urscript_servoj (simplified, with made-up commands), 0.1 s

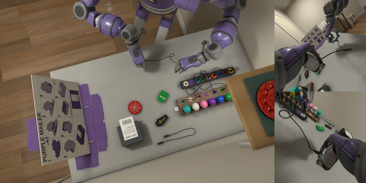R joints 57 30 -79 125 16 -69 44, 324 59 42, 0 5 -100, 70 72 4, 0, tips 18 35 106, 19 56 108, 7 43 69, -10 41 61. L joints -26 41 32 128 98 -50 -68, 301 278 104, 33 -20 -92, -55 75 -36, 0, tips 16 -36 124, 16 -56 125, 7 -45 63, -11 -43 56. Torso joints 467. Base. Camera 746 213 1181, -22 -9 -97, -40 92 1
right: servoj([0.9966, 0.5185, -1.3813, 2.1801, 0.2865, -1.1984, 0.7601])
right: rq_move(255)
right: set_thumb([0.018, 0.035, 0.106])
right: set_index([0.019, 0.056, 0.108])
right: set_middle([0.007, 0.043, 0.069])
right: set_ring([-0.010, 0.041, 0.061])
left: servoj([-0.4599, 0.7186, 0.5646, 2.2363, 1.7035, -0.8699, -1.1926])
left: rq_move(255)
left: set_thumb([0.016, -0.036, 0.124])
left: set_index([0.016, -0.056, 0.125])
left: set_middle([0.007, -0.045, 0.063])
left: set_ring([-0.011, -0.043, 0.056])
set_torso([0.467])
set_base([0.000, 0.000, 0.0000])

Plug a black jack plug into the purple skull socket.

right: servoj([0.9321, 0.4468, -1.3127, 2.1906, 0.1810, -1.2520, 0.9230])
right: set_thumb([0.018, 0.042, 0.103])
right: set_index([0.020, 0.050, 0.105])
right: set_middle([0.007, 0.043, 0.067])
right: set_ring([-0.010, 0.042, 0.060])
left: servoj([-0.5320, 0.7615, 0.6906, 2.2689, 1.5624, -0.8470, -0.8983])
left: set_thumb([0.018, -0.053, 0.118])
left: set_index([0.019, -0.041, 0.119])
set_base([0.000, 0.000, 0.0002])
